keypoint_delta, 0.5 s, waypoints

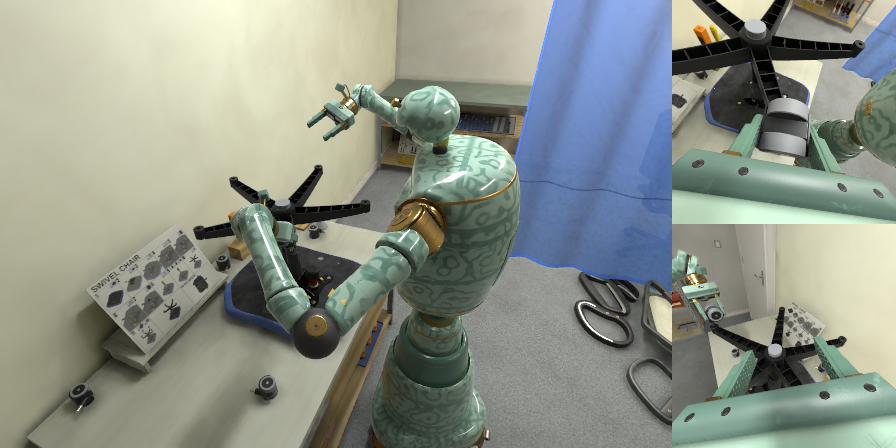R -82 446 1220, -78 37 -51, -62 -27 74, 81. L -176 603 822, 17 71 68, 97 0 -23, 57. Base. Camera 1745, -3 57 82, 100 5 0

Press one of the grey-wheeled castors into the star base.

R500500500 L499508500490499503510499499 B500500500
